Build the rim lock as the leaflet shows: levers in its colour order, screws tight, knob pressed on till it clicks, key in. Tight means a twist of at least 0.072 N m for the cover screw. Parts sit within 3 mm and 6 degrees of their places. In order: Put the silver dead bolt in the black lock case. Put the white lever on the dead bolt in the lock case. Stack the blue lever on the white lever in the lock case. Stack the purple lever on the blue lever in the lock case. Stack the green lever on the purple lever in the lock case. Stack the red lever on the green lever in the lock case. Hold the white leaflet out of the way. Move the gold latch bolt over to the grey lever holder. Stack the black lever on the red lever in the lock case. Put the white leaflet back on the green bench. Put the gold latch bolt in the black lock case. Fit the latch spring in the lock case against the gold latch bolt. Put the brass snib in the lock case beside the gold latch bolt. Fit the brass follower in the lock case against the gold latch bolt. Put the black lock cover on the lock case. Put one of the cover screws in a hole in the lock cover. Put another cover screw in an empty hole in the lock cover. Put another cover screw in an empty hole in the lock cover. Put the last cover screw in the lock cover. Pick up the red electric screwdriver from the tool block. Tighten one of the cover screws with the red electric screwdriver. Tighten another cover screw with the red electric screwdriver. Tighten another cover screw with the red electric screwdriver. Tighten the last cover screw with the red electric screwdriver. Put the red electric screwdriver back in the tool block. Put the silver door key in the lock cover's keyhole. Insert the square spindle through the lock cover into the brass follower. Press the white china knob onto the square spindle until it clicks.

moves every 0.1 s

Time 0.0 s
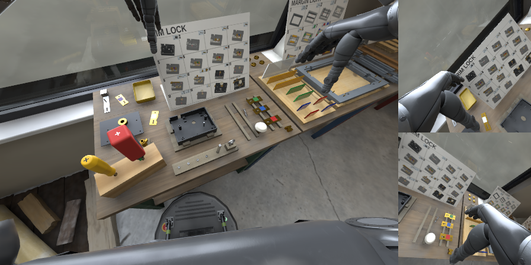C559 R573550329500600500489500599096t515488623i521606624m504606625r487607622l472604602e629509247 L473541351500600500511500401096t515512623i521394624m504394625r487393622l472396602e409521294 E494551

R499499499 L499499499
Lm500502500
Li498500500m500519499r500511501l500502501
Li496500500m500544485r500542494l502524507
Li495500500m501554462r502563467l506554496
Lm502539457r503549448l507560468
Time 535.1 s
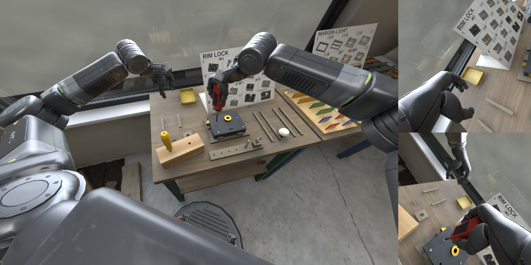C554 R516586357502600501439500579036t515519624i520569625m504570625r487570622l473567609e592543288 L462594380500600500465500406046t515483624i523423625m506423626r490460566l478461559e392562311 E521551

R501502499
hold
hold
hold
R501502498500501500500
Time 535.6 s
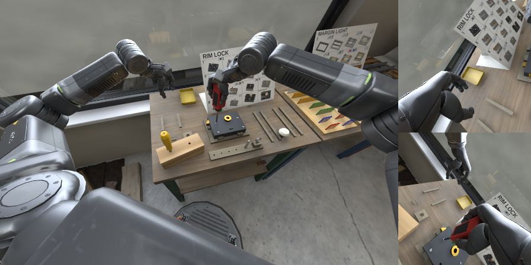C554 R516586357502600501439500579036t515519624i520569625m504570625r487570622l473567609e592543288 L462594380500600500465500406046t515483624i523423625m506423626r490460566l478461559e392562311 E521551

hold
hold
hold
hold
hold
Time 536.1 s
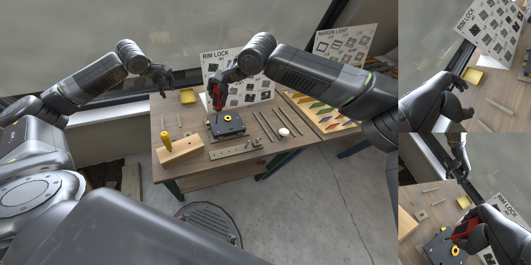C554 R516586357502600501440500580036t515519624i520570625m504570625r487570622l473567609e592543288 L462594380500600500465500406046t515483624i523423625m506423626r490460566l478461559e392562311 E521551

hold
hold
hold
R501502499500501500500
hold
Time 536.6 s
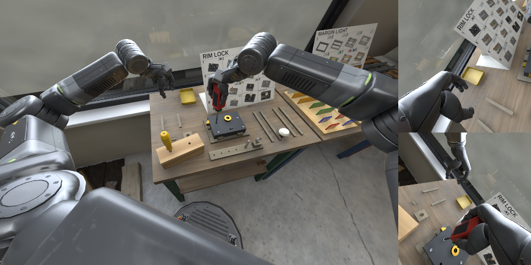C554 R516586357502600501440500580036t515519624i520569625m504570625r487570622l473567609e592543288 L462594380500600500465500406046t515483624i523423625m506423626r490460566l478461559e392562311 E521551

hold
hold
hold
hold
hold
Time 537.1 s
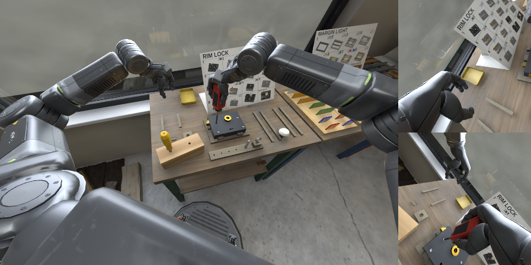C554 R516586357502600501441500580036t515519624i520569625m504570625r487570622l473567609e592543288 L462594380500600500465500406046t515483624i523423625m506423626r490460566l478461559e392562311 E521551

hold
Rt502541485i500478493r500494498
R501502499500501500500
hold
hold
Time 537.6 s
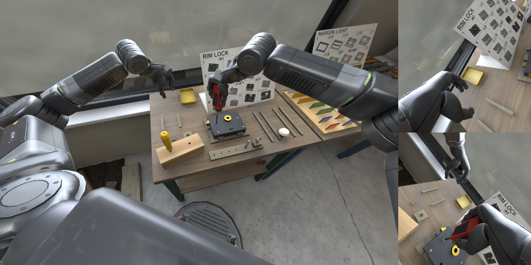C554 R516586357501600501441500581036t515519624i520570625m504570625r487570621l473567609e592543288 L462594380500600500465500406046t515483624i523423625m506423626r490460566l478461559e392562311 E521551

hold
hold
R501502498
hold
hold
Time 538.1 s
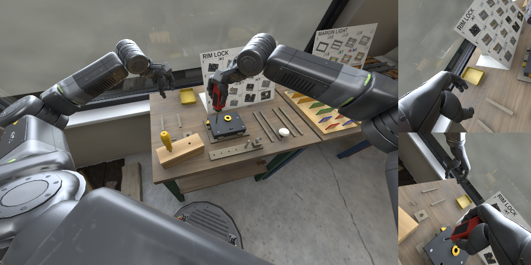C554 R516586357501600501441500581036t514519624i520570625m504570625r487570621l473567609e592543288 L462594380500600500465500406046t515483624i523423625m506423626r490460566l478461559e392562311 E521551

R500502498501501499500
hold
R500498499500500500500
hold
hold
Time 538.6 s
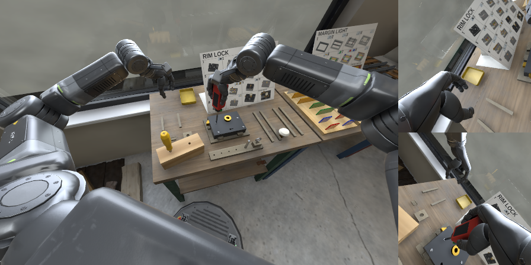C554 R516586357502600501441501581036t511519624i520569625m504570625r487572621l473567609e592543288 L462595380500600500465500406046t515483624i523423625m506423626r490460566l478461559e392562311 E521551

hold
hold
Rt507542485i500479493r500493498
R501498499500498500500
R501498498501494500500
R501498497501493500500
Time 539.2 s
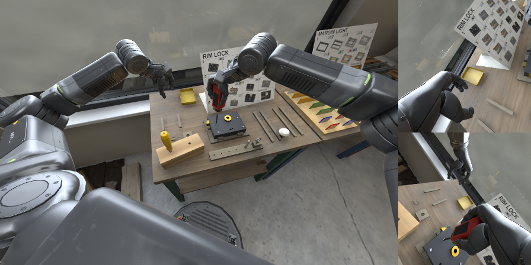C554 R516586356502600501436500577036t514519624i521569625m504570625r487571621l473567609e592544288 L462594380500600500465500406046t515483624i523423625m506423626r490460566l478461559e392562311 E521551

R501498498500493500500
R501498499500495500500
R500497499
R500496498
R501495498
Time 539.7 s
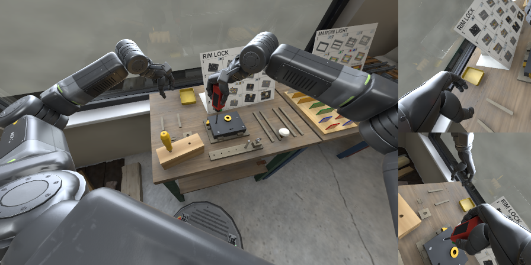C554 R516586356502600501432501573036t515519625i521569625m504570625r487570621l473567609e592545288 L462594380500600500465500406046t515483624i523423625m506423626r490460566l478461559e392562311 E521551

R501494498501501500500
R501494498
R500495498
R500497499500500500500
hold
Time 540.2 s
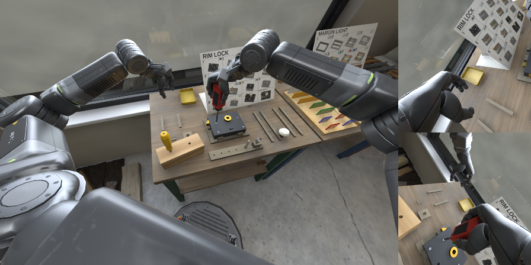C554 R516585356502600501433500574036t515519625i521569625m504570625r487570621l473567609e592544288 L462594380500600500465500406046t515483624i523423625m506423626r490460566l478461559e392562311 E521551

hold
R497496495500501500500
R492494490500502500500
R483490481500504500500
R475488474500506500500
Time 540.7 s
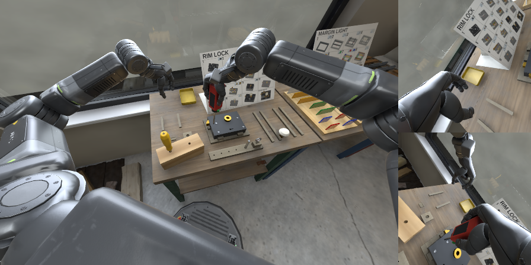C554 R511582351502600501436500577036t515519625i521569625m504570625r487570621l473567609e592542288 L462594380500600500465500406046t515483624i523423625m506423626r490460566l478461559e392562311 E521551

R468485467500507500500e489481503
R463483463500508500500e483478505
R462483461500509500500e478477506
R462484461500509500500
R467486466500508500500
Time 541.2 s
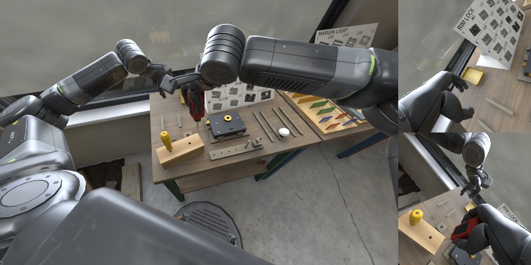C554 R493575333502600501448500585036t515519625i521569625m504570625r487570621l473567609e583532290 L463594380500600500465500406046t515483624i523423625m506423626r490460566l478461559e392562311 E521551

R473491471500507500500
R482498480e482488503
R489503487500502500500e488491501
R496507494r501495499e493493500
R499508497e496493499
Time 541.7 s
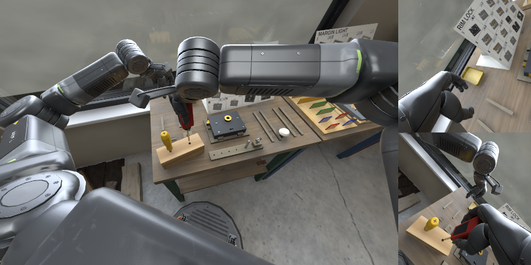C554 R485577326502600501453500588036t515519625i521569625m504570625r487570621l473567609e576527292 L463595380500600500465500406046t515483624i523423625m506423626r490460566l478461559e392562311 E521551

R500505499
R500503498
hold
hold
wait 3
R501498499500501500500
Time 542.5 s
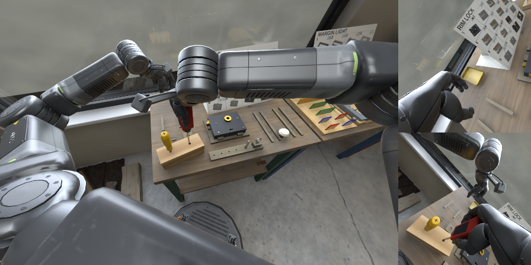C554 R485579326502600501453500588036t515519625i521569625m504570625r487570621l473567609e575526292 L463595380500600500465500406046t515483624i523423625m506423626r490460566l478461559e392562311 E521551

hold
R501498499
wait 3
R501499498
R502500498
R502502498
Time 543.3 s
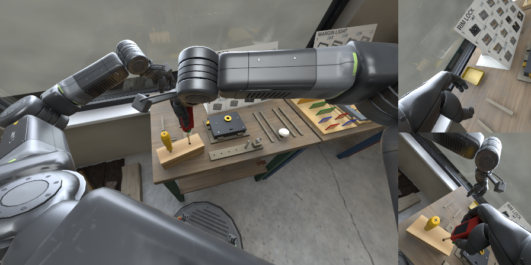C554 R486579326502600501454500589036t515519625i521569625m504570625r487570621l473567609e575526292 L463595380500600500465500406046t515483624i523423625m506423626r490460566l478461559e392562311 E521551

R502502498
R501503498
R501503498
R500503498
R500503499
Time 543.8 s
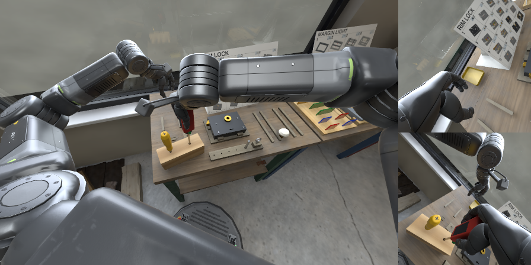C554 R486582326502600501454500589036t515519625i521569625m504570625r487570621l473567609e576528292 L463595380500600500465500406046t515483624i523423625m506423626r490460566l478461559e392562311 E521551

R501502499
hold
R501498498
hold
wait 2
R500500499
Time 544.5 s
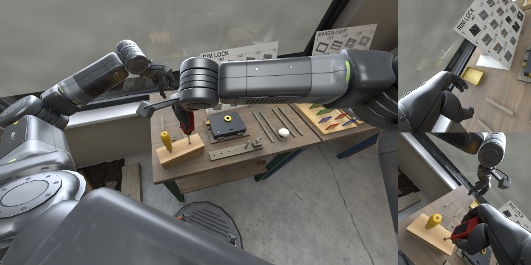C554 R486583326502600501454500589036t515519625i521569625m504570625r487570621l473567609e576528292 L463595380500600500465500406046t515483624i523423625m506423626r490460566l478461559e392562311 E521551

R500504499
R501509499
R501512498
R501516498e499517504
R500519498e499525505
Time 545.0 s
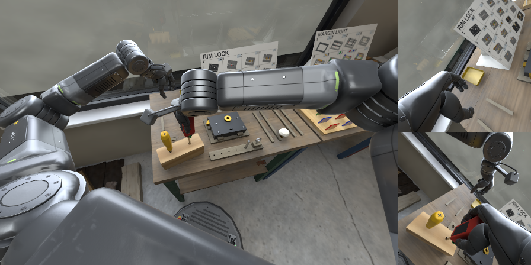C554 R486589326502600501454500589036t515519625i521569625m504570625r487570621l473567609e576533293 L463595380500600500465500406046t515483624i523423625m506423626r490460566l478461559e392562311 E521551

R500518499e500523504
R501515499e499521503
R501510499e500519502
R501505499e500514501
R501501499e499508501
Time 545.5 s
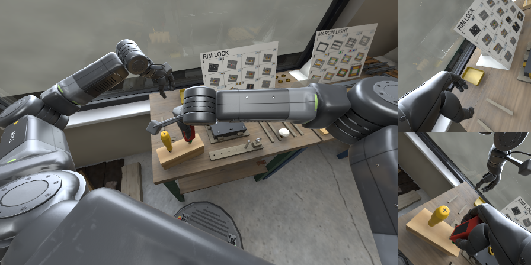C554 R486596326502600501453500589036t515519625i521569625m504570625r487570621l473567609e576543294 L463595380500600500465500406046t515483624i523423625m506423626r490460566l478461559e392562311 E521551

Re498505501
hold
hold
R500499498t502532490i500483495m501491496r500497500
Rt501512498i500494499m500497499r500499500
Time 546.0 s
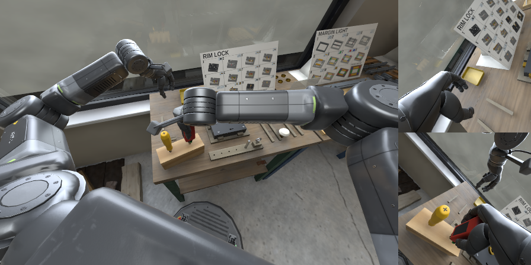C554 R486597325502600501454500589036t515519625i521569625m504570625r487570621l473567609e576545294 L463594380500600500465500406046t515483624i523423625m506423626r490460566l478461559e392562311 E521551

Rt500499500i500501500m500501500r500501500
Rt500499500i500501500l500502500
Rt500499500i500502500m500502500r500502500l500503500
Rt500499500i500502500m500502500r500503500l500504500
Rt500495500i500505500m500505500r500506500l500507500
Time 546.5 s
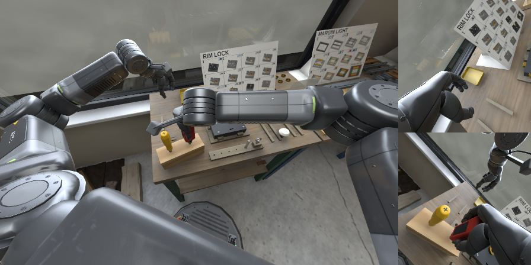C554 R486597325502600501454500589042t515516625i521572625m504573625r487573622l473570609e576545295 L463594380500600500465500406046t515483624i523423625m506423626r490460566l478461559e392562311 E521551

R501499499t500493499i500510500m500510500r500511500l500513500
Rt500493500i500511500m500511500r500511500l500513500
Rt500496500i500507500r500507500
Rt500499500l500504500
Rl500503500
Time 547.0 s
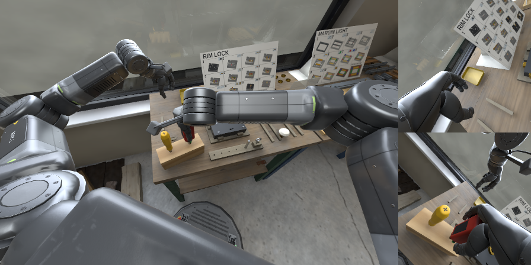C554 R486597326502600501454500589061t515509624i521584625m504585625r487585622l473587609e576545295 L463594380500600500465500406046t515483624i523423625m506423626r490460566l478461559e392562311 E521551

Rt500501500
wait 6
R501496499
R500492498
R500486498
R500482498
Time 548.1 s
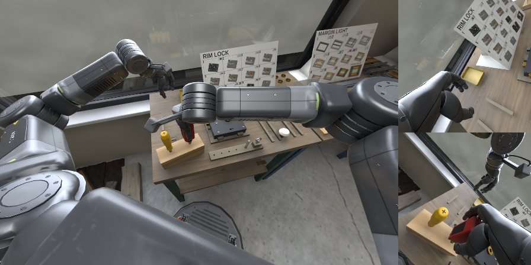C554 R486593325502600501454500589060t515509624i521584625m504585625r487585622l473587609e576543294 L463594380500600500465500406046t515483624i523423625m506423626r490460566l478461559e392562311 E521551

R500477499e499485499
R500472499e499480498
R500469498e498474497
R500471498e500470495
R501474499500500501500e498478496
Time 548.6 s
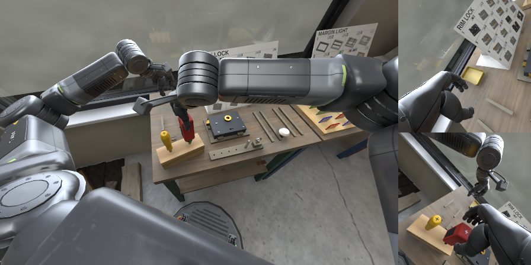C554 R485579325502600501454500589060t515509624i521584625m504585625r487585622l473587609e576532293 L463595380500600500465500406046t515483624i523423625m506423626r490460566l478461559e392562311 E521551

R501479499e499486497
R501486498500500501500
R500490499500500502500
hold
hold
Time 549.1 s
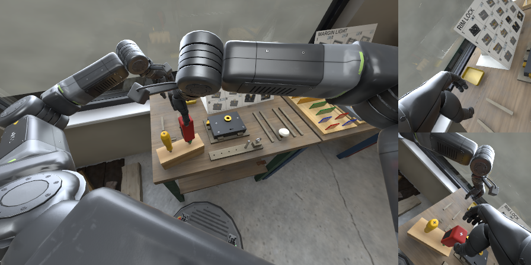C554 R485574325499600500454499589060t515509624i521584625m504585625r487585622l473587609e576529292 L463595380500600500465500406046t515483624i523423625m506423626r490460566l478461559e392562311 E521551

R501499498
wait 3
Ri500502500
Rt500495501i501507501m500503500r501493499l500498500
Rt500488501i502514501m501510501r501473489l502482500
Rt500482499i502514500m502517500r502457465l505462487
Rt500485498i502513498m502517500r502466451l507456462
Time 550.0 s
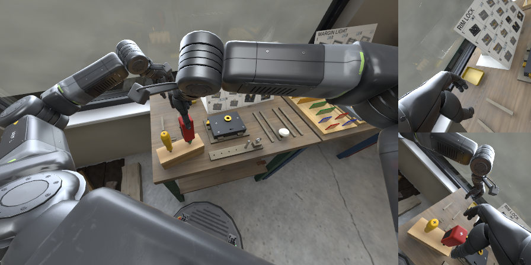C554 R485574325499600500454499589091t515493625i523600626m505599626r489546596l477554602e576529292 L463595380500600500465500406046t515483624i523423625m506423626r490460566l478461559e392562311 E521551

Rm501511499r501486460l504473456
Rm501505499l500494469
Rr501500495l499502488
Rr501500498l501500497
R502498499t500507501i500497500m500496500l501500497
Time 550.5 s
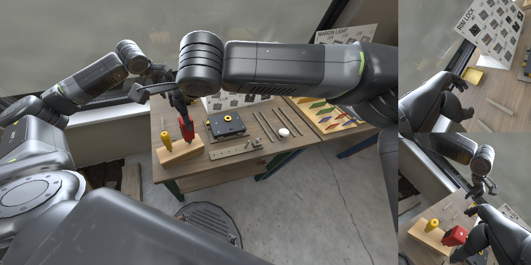C554 R485574325499600500454499589096t515488623i524604625m507606625r490540566l479539562e576529292 L463595380500600500465500406046t515483624i523423625m506423626r490460566l478461559e392562311 E521551

R507496499501500500500t500513501i500491500m500491500
R514493499502501501500t500515501i500490500m500487500
R526488500503502502500t500513500i500492499m500488500
R536484500504503502500t500512500i500491499m500488500
R547483500506504503500t500514500i500489500m500488500
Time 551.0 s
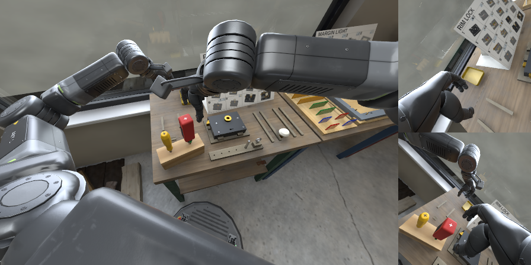C554 R497569326497600506457494590062t515510624i523587625m506587625r490540566l479539560e586528288 L463595380500600500465500406046t515483624i523423625m506423626r490460566l478461559e392562311 E521551

R553485500507505503500t500514500i500488500m500488500e546500474
R557490501507506503500t500511500i500488500m500488500e550502470
R557494501507505503500t500509500i500488500m500488500
R557497501508505503500t500508500i500488500m500488500
R558500501508505502500t500503499i500498499m500498499
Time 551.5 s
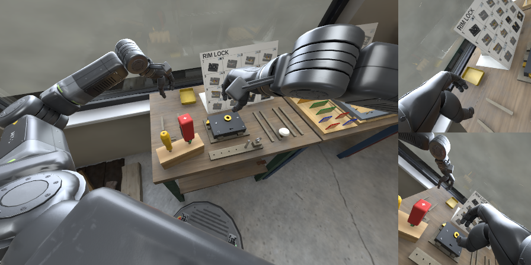C554 R526565328492598520466479592027t515527624i523568625m506568625r490540566l479539560e611531272 L462594380500600500465500406046t515483624i523423625m506423626r490460566l478461559e392562311 E521551

R554507500507505502500t502518495i499491498m500492497r500500498l500500498
R549515500506505502500t500502500i500497500m500497500r499500500l501500500
R541527500505504501500t501509497i500494499m500494499r500500499l500500499e526524466
R535537501505503501500t499493502i501502501m500501502r500500501l500500501e519526470
R529545500504503501500t500504500i500498500m500498500l500500499
